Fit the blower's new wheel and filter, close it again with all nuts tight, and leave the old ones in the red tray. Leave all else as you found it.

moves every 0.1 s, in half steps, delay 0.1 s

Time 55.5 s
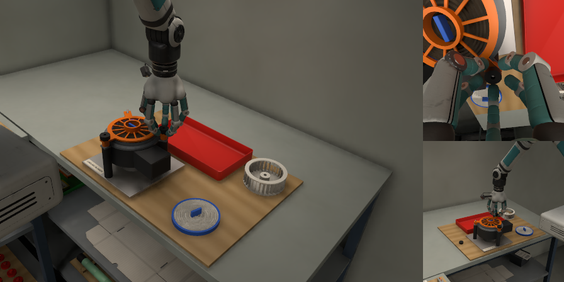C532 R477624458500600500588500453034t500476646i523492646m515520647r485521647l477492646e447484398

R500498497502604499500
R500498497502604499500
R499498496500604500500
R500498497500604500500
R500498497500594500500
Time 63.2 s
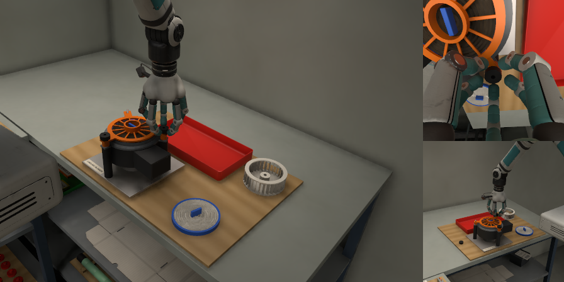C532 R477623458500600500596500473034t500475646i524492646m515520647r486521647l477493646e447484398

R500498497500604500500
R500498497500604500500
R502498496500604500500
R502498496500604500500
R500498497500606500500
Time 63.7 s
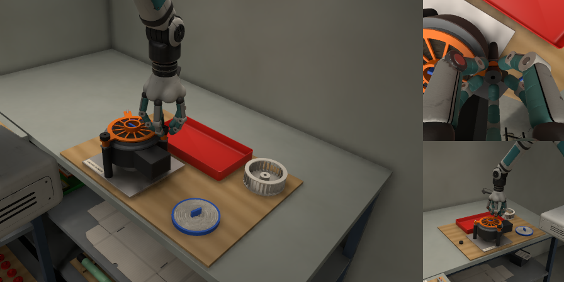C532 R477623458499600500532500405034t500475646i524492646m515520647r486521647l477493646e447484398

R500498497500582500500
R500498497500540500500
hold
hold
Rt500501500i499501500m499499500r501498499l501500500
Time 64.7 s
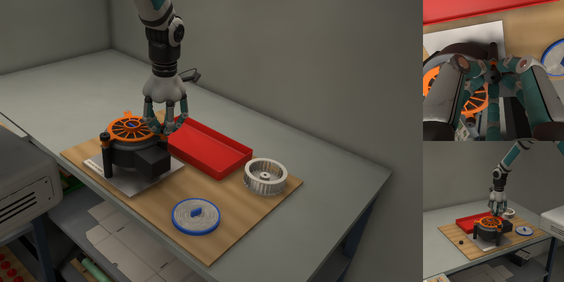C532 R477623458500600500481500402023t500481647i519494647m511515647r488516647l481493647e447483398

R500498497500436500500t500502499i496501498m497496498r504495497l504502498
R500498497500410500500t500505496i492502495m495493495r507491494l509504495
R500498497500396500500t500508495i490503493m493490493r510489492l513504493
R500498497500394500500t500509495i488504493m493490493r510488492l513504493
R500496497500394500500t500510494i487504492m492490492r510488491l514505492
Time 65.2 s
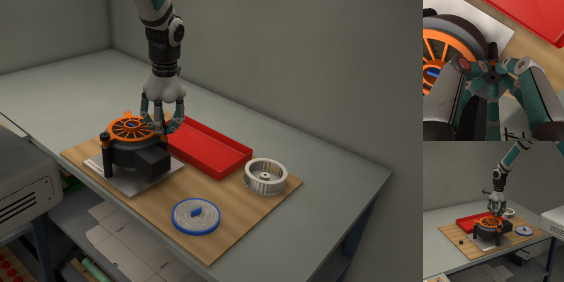C532 R477623458500600500558500418019t500482646i517494646m510513646r489514646l482494646e447484398

R500496497500394500500m492489492r511488491
R502496496500394500500
R502496496500392500500l514504492
R502496496500392500500
R502496496500394500500
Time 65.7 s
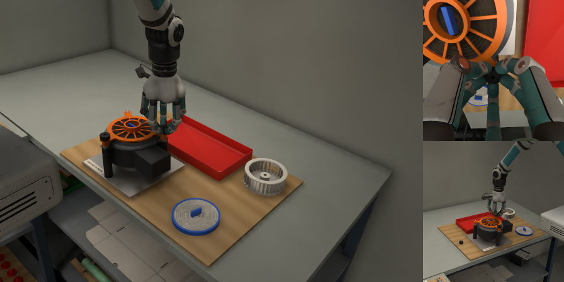C532 R477624458500600500600500505019t500482646i517494646m511513646r489514646l482494645e447484398

R502496496500394500500
R502496496500394500500i486505492m491491493
R502496496500394500500
R502496496500394500500
R502496496500394500500
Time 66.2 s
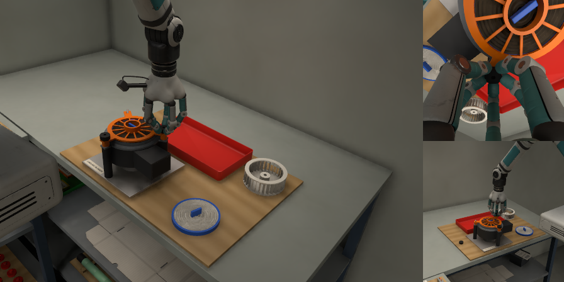C532 R477623458500600500551500586019t500482645i517494646m511513646r490514646l483494645e447483398

R502496496500394500500
R502496496500394500500m490490492l513503493
R502496496500394500500
R503496498500392500500
R503496498500392500500
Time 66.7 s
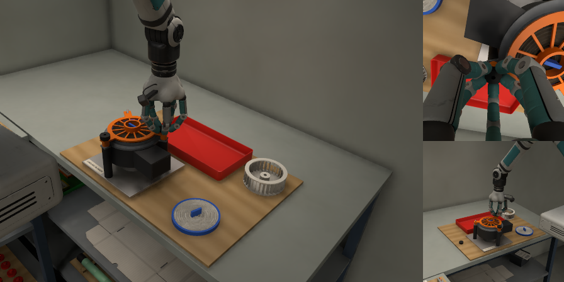C532 R477623458500600500455500590019t500482645i517494646m511514646r489514646l483494645e447483398

R503496498500394500500
R503496498500394500500
R503494498502394499500
R503494498502394499500
R503492498500394500500
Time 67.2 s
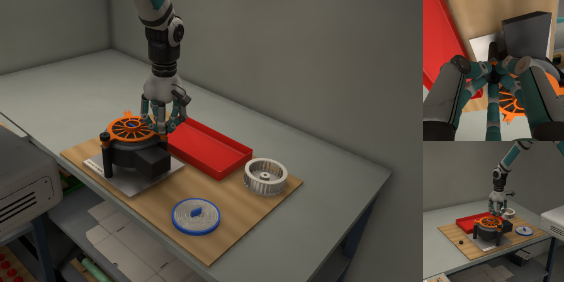C532 R477623458500600500401500512019t500482645i517494645m510514646r489514646l483494645e447483398

R503492498500394500500
R500496497500394500500i486504492l514502493
R500496497502394499500
R502496496502414499500
R502496496500454500500
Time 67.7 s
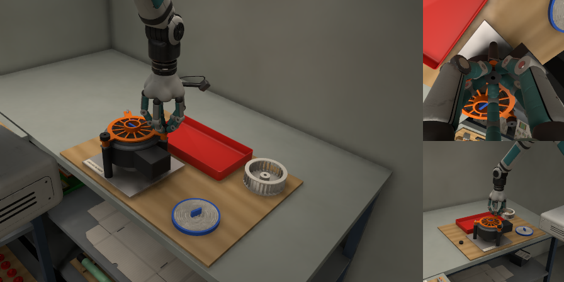C532 R477622458500600500432500427019t500482645i517494645m510513645r489514646l482494645e446483397

hold
Rt500508496i489503494m492492494r510490493l512501494
Rt500506497i491503496m494494496r508492495l510500496
R500490497
R500474497l510501495
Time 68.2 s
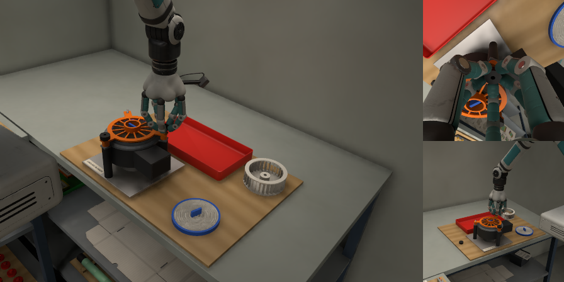C532 R477622458500600500436500423020t500482646i517494646m510514646r489515646l482494646e446483397

R506462495500508500500r509492494
R518462487500522500500
R535470476500546500500
R551484468500578500500
R561498461500602500500t500507497i490503494m493493495r509491494
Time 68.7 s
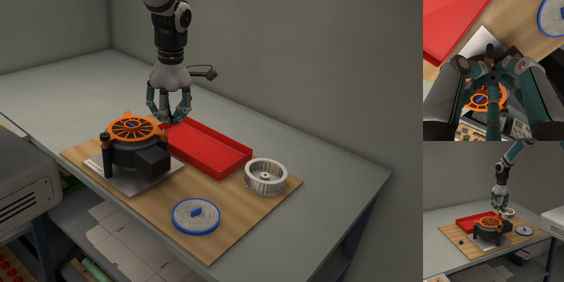C532 R484614454500600500414500450020t500482646i517494646m510514646r489515646l482494646e448479392

R564508459500612500500t500509496i488503493m492492494r510490493l512502494
R564514459500614500500t500510495i486504492m491490493r511489491l514502493
R564520462500614500500r511488491l514503492
R561528464499614498500
R556538465499612498500
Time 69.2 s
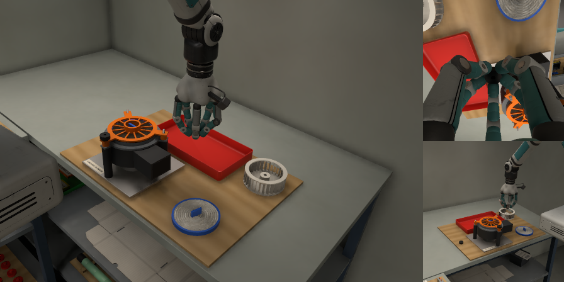C532 R499618445500600500409500541019t500482646i517494646m510513646r489514646l483494646e455481390

R552544466500612500500
R549550468500614500500
R547552469499614498500
R545552471500614497500
R544554472502614499500
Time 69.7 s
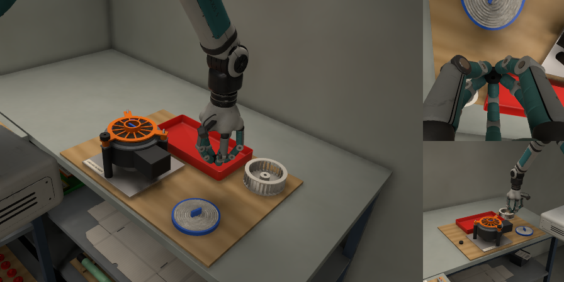C532 R513631437500600499492501600019t500482646i517494646m510513646r489514646l483494645e466489390

R541558474502614499500
R533562477500602500500
R524566485500578500500t500510494l514501493
R513564490500550500500
R504554495
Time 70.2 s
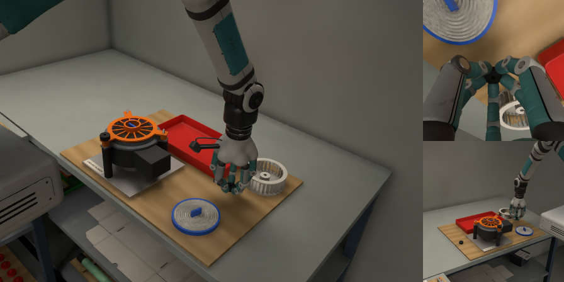C532 R522649431499600500572501569019t500482646i517494646m510513646r489514646l483494645e476502392

R499536498500504497500t500508496i489504494m492492494r509490493l512501494
R499516498t500507497i491503496m494495496r508492495l509500496
R499502498500500500500
Ri491503495
Rr508492494
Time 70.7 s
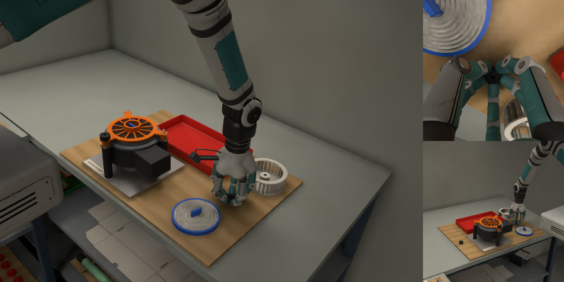C532 R523655431500600500576500565020t500482646i518494646m511514646r489515646l482494646e479508394

Rt500504498i495502497m496497498r505496497l505500498
Rt500501500i499500500m500499500r501500500l501500500
Rt500499500i501500500m501500500r500501500l499500500
Rm500501500
Rt500499499i501500499m500501499r500500499l499499499
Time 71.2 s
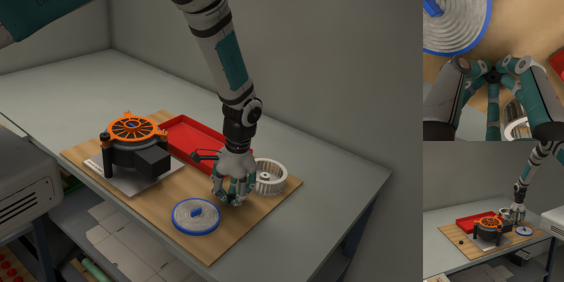C532 R523655431500600500576500566022t500481646i519494646m512514646r488516647l481494646e479508394

Rt500499500i501500500r499501500
Rt500495500i504498500m503504500r497504500l496498500
Rt500493501i507498501m504507501r495507500l493498501
hold
hold
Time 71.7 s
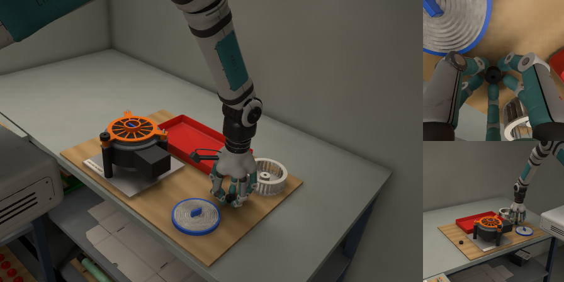C532 R523655431500600500576500566036t500474647i525492647m515520646r484521646l475491646e479508394

Rt500498500m501502500r499501500
Rm501501500
R499492498
R499478498
R496458498500506500500
R490436500502516499500
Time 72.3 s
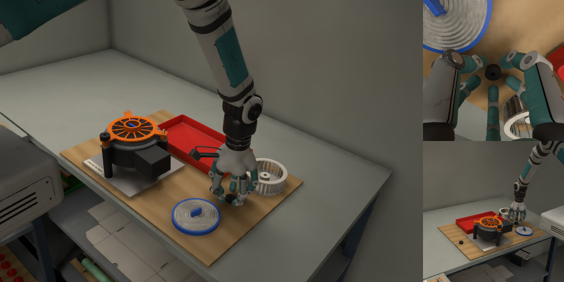C532 R522651431500600500577500564040t500472647i526491647m516522647r483523647l473491647e478505393

R472418503500534500500
R450410508500556500500
R432412509500570500500
R418416512500576500500
R412422514501578502500
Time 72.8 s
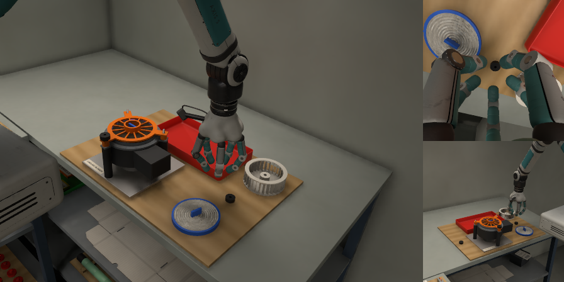C532 R510631433501600500597499525040t500472647i526492647m516522647r483523647l473491647e467489389

R408428515500580503500
R401442515500580503500
R395460517500578500500
R389478516500578500500
R388488517501576502500
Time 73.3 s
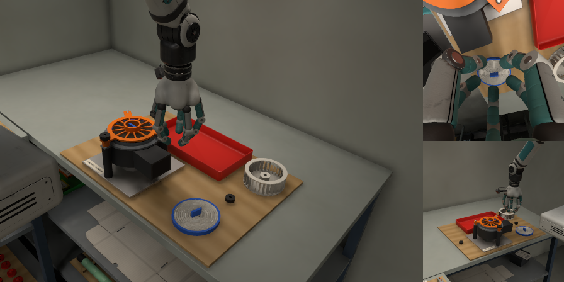C532 R480615439501600500585499447040t500472647i526492647m516522647r483523647l473491647e446473385

R391494518501574502500
R392494517501574502500
R396494516501576502500
R405494514501578502500
R418496512500574503500
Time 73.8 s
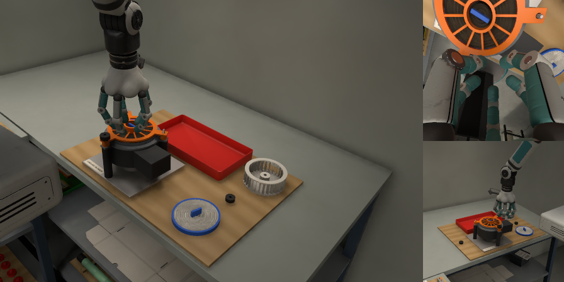C532 R454614443501600500537500407040t500472647i526492647m516522647r483523647l473491647e435470385

R436496508501558502500
R456496505501538502500
R480496500501518502500
hold
hold
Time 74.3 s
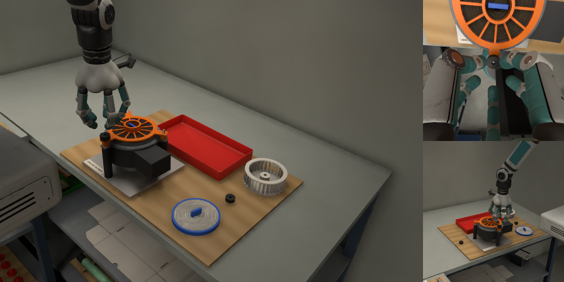C532 R442613446500600500500500400040t500472647i526492647m516522647r483523647l473491647e428469385

hold
R500522497
R500546497
R500550497
R502540499500502500500
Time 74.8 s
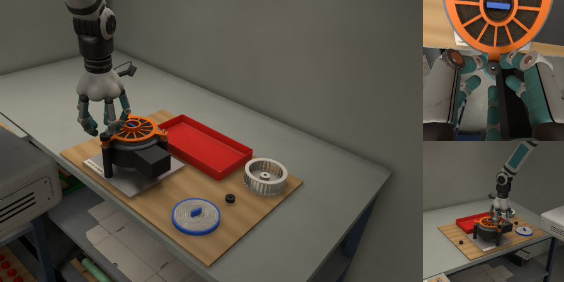C532 R442621446500600500500500400040t500472647i526492647m516522647r483523647l473491647e429473391

R500522497
hold
hold
hold
Rt500502500i498501500m499499500r501499500l502501500
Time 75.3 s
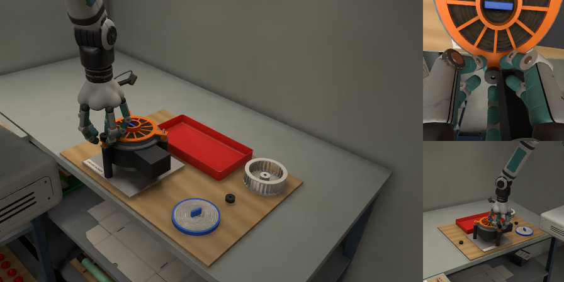C532 R442624445500600500499500400040t500472647i526492647m516522647r483523647l473491647e430474393

Rt500506500i495502500m497496500r503496500l505502500
Rt500509500i491503500m495493500r505493500l508503500
Rt500505500i494502500r507492500l507502500
Rt500505500i494502500r503496500l505502500
Ri498501499r502498499
Rt500506497i492502496m496494496r505494496l507502496
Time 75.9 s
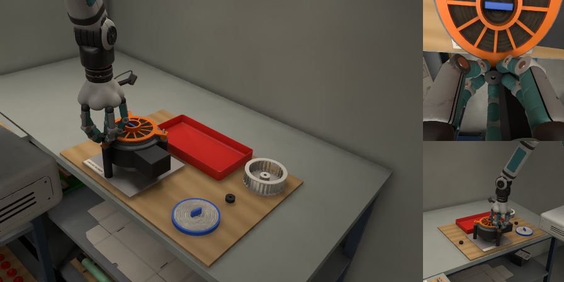C532 R442624446500600500499500400023t500480647i518494647m512516647r488516647l481494647e430474393

Rt500510494i486504491m492489492r509488491l514504491
R500498497500498500500t500513492i482506489m489486490r511484489l517505489
R500496497500486500500
R500496497500472500500l516505490
R500496497500460500500m491486491r510484489l517506490
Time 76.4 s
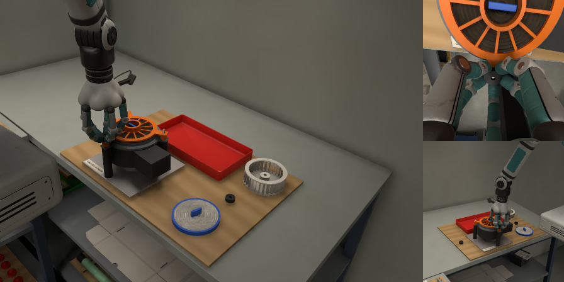C532 R442624446500600500506500400020t500482646i516495646m509515645r490515646l483494646e430475393

R500496497500452500500
R500496497500446500500i483506489m491485490l517506489
R500496497500440500500t500513492i482506489r511483488l518506489
R500496497501432502500
R500496497501424502500
